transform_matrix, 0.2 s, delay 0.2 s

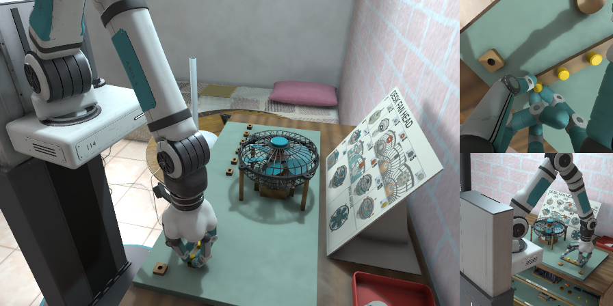R 473 -126 42, 0 0 -100, 97 26 0, 8, tips 0 -13 149, 110 -36 130, 5 11 146, -8 9 146, 20 7 93. Base. Camera 731 -505 567, -35 78 -52, 91 41 0
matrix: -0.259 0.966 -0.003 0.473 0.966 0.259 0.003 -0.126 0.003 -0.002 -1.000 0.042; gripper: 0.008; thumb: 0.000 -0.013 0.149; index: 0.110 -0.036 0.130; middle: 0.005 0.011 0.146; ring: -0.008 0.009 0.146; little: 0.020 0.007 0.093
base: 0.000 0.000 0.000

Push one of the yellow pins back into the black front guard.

matrix: -0.259 0.966 -0.003 0.473 0.966 0.259 0.003 -0.126 0.004 -0.002 -1.000 0.040; gripper: 0.034; thumb: 0.000 -0.030 0.148; index: 0.111 -0.036 0.129; middle: 0.015 0.020 0.145; ring: -0.012 0.016 0.146
